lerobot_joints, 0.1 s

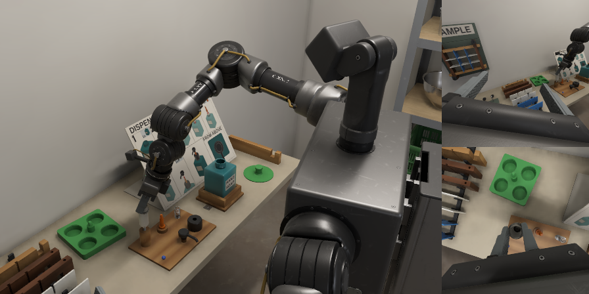R joints 101 19 -117 101 -56 -15 -25, 597 -121 934, 38 10 -92, 26 -97 0, 26. L joints -12 47 55 139 -59 9 -117, 423 391 1167, 83 -56 -7, -54 -76 -36, 110. Torso joints 755. Camera 14 769 1758, 31 -80 -52, -93 -37 1
{"right_j1.pos": 100.8, "right_j2.pos": 18.5, "right_j3.pos": -117.1, "right_j4.pos": 100.6, "right_j5.pos": -55.6, "right_j6.pos": -15.4, "right_j7.pos": -24.8, "right_grip.pos": 24, "left_j1.pos": -11.8, "left_j2.pos": 47.3, "left_j3.pos": 54.8, "left_j4.pos": 138.6, "left_j5.pos": -59.1, "left_j6.pos": 8.5, "left_j7.pos": -116.6, "left_grip.pos": 100, "t1.pos": 755.3}

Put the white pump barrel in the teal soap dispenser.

{"right_j1.pos": 105.2, "right_j2.pos": 18.4, "right_j3.pos": -116.8, "right_j4.pos": 102.2, "right_j5.pos": -57.2, "right_j6.pos": -12.1, "right_j7.pos": -22.2, "right_grip.pos": 20, "left_j1.pos": -11.8, "left_j2.pos": 47.3, "left_j3.pos": 55.0, "left_j4.pos": 138.6, "left_j5.pos": -59.1, "left_j6.pos": 8.7, "left_j7.pos": -116.5, "left_grip.pos": 100, "t1.pos": 754.9}
